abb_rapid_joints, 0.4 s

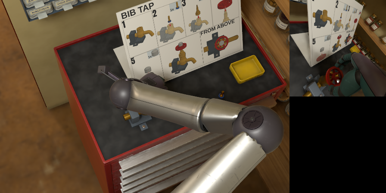R joints 55 75 65 109 59 -74 -65, 539 -123 139, 0 0 -100, 62 -78 0, 50, tips 15 14 124, 24 79 125, 6 79 125, -10 41 64, -21 39 57. Torso joints 964. Base. Camera 1 29 1300, 42 -11 -90, -19 -98 4
MoveAbsJ [55.4,75.1,65.5,109.5,59.1,-74.2,-64.7], vmax, fine, tool0;
g_MoveTo 50.1;
Set_thumb [15.4,13.8,124.2];
Set_index [24.1,78.7,125.0];
Set_middle [6.4,79.2,125.0];
Set_ring [-9.7,40.6,63.6];
Set_little [-21.2,39.4,56.9];
Set_torso [963.7];
Set_base [0.0,0.0,0.0];

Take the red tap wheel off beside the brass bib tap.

MoveAbsJ [55.6,74.6,66.0,109.6,59.7,-74.3,-65.0], vmax, fine, tool0;
g_MoveTo 35.1;
Set_thumb [16.3,36.7,120.2];
Set_index [23.1,66.7,123.5];
Set_middle [6.3,67.3,122.1];
Set_ring [-9.7,40.6,59.0];
Set_little [-20.9,39.9,53.8];
Set_base [0.0,0.2,0.0];
